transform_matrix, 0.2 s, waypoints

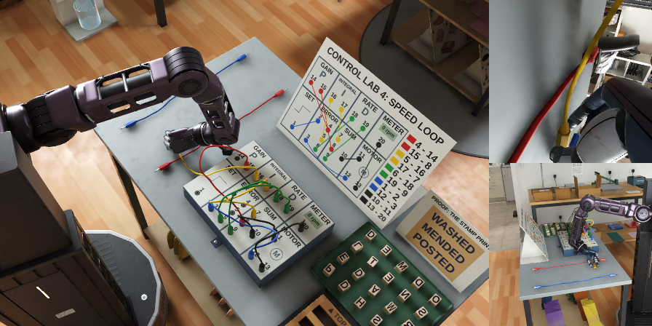R 135 -428 9, 80 19 -57, -26 97 -3, 10, tips 13 23 105, 12 55 106, 6 36 62, -8 34 55, -18 33 50. Base. Camera -690 -292 1170, 49 -21 -85, -39 -92 1
matrix: -0.545 -0.256 0.798 0.135 -0.172 0.966 0.192 -0.428 -0.821 -0.033 -0.571 0.009; gripper: 0.010; thumb: 0.013 0.023 0.105; index: 0.012 0.055 0.106; middle: 0.006 0.036 0.062; ring: -0.008 0.034 0.055; little: -0.018 0.033 0.050
base: 0.000 0.000 0.000

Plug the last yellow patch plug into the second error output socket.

matrix: -0.551 -0.258 0.793 0.135 -0.176 0.966 0.192 -0.428 -0.816 -0.034 -0.578 0.007; gripper: 0.003; thumb: 0.013 0.028 0.105; index: 0.013 0.049 0.106; middle: 0.005 0.036 0.063; little: -0.017 0.033 0.050
base: 0.000 0.000 0.001
